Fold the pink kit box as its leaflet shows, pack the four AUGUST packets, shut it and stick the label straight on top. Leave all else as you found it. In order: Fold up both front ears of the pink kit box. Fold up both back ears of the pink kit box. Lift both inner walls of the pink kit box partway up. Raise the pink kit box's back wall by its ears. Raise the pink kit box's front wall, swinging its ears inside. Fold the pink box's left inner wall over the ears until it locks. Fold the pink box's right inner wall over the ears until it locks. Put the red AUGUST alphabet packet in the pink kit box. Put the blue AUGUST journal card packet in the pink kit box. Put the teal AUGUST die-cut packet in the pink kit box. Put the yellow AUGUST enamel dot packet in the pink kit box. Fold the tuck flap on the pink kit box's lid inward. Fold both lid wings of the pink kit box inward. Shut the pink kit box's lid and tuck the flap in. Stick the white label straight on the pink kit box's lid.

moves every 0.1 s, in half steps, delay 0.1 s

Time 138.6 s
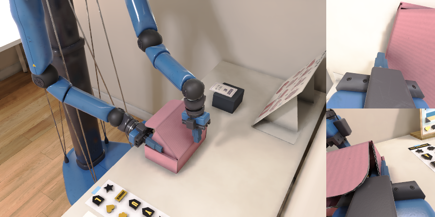C540 R498713448578516440439505421006e384664499 L531714459513599491419515557000e485645533

hold
L500500500
hold
hold
L502516501
L504532501500502500500
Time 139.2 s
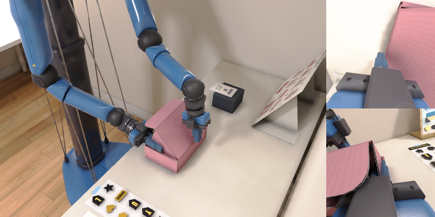C540 R498713448578516440439505421006e384664499 L531714459513599491419515557000e485646534

L504548499
R500500500501500498517 L505558497
L505548497
L503532499
R492498506 L501516498
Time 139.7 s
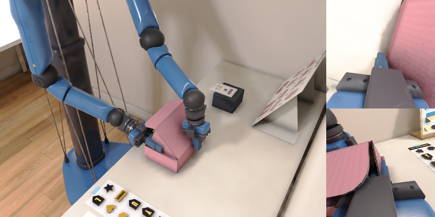C540 R498713448578515440439505421006e384664499 L532726459512599491420515557000e488642530

R481496513 L500504500
R467492525
R453490536
R443488543500500500500
R443486543
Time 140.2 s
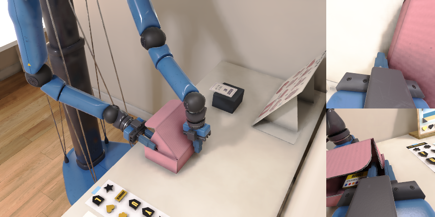C540 R491712453578516440439505421023e376663500 L533728458512599491420515557000e489641529

R455488536501498504500
R467490532501498509500
R462488541504496514500
R452480552509496519477
R459466556513496525500
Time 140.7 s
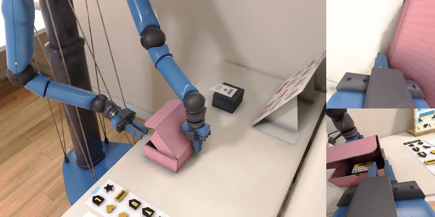C540 R478709464578522442440503420023e361659498 L533728459512599491419515557000e489641529

R474454555516496528500
R498444552520498531500
R521436548523500534500
R542440540525500535500
R558448531523498532500
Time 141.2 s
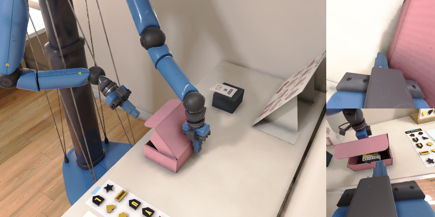C540 R474696479569552450441500419000e356657490 L532728459512599491420515557000e489641529

R569462515519498527500
R571478501514500521500
R559492493508502513500
R540502494504500508500
R520502496503500503500
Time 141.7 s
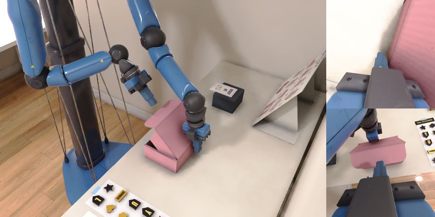C540 R490687482555573460442500419000e380663497 L533728459512599491419515557000e489641529

hold
hold
hold
hold
R500500500
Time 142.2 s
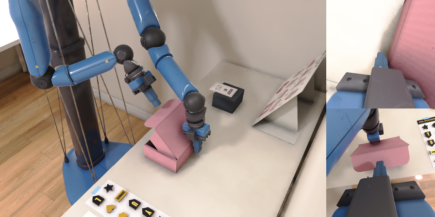C540 R493688482554574461442500419000e384663497 L533728459512599491420515557000e489641529

hold
R497500501
hold
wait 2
R496518499 L494500500
R492536498 L489498501
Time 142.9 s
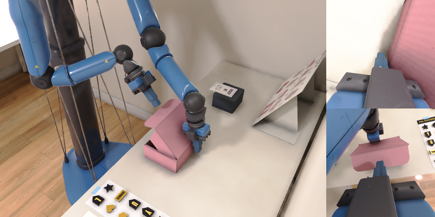C540 R493688482555574461442501419000e383663497 L533728459512599491420515557000e489641529

R495546496
R501546496
R508542494 L500502500499500497500
R513536492
R516532490 L499502502497500495500
